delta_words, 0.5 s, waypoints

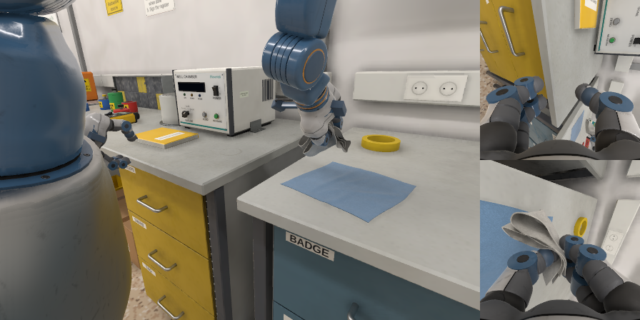R 180 134 537, 47 62 63, 37 -79 50, 0, tips 0 -12 115, 16 8 119, -16 7 119. L -302 188 622, 53 57 63, 37 -82 44, 40, tips 0 32 116, 15 -30 117, -15 -30 117. Camera 1135, -1 35 94, 100 4 0

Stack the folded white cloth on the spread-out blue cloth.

R right 27 down 3 near 18t500502499i500499499m500496498 L right 0 open 1t500500500i500500500m500500500
